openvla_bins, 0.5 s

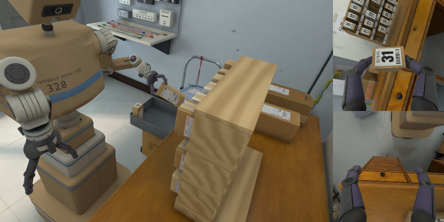R -333 177 582, -9 81 58, 50 -47 73, 126, tips 0 -74 146, 0 74 147. L -25 -120 1078, 52 61 -60, -47 79 39, 61, tips 0 39 146, 0 -39 146. Base. Camera 915, 8 -81 -58

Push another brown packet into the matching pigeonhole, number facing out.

128 128 128 128 128 128 255 128 128 128 128 128 128 158 163 48 133 189 107 95 128 128 128 128 128 128 128 128 128
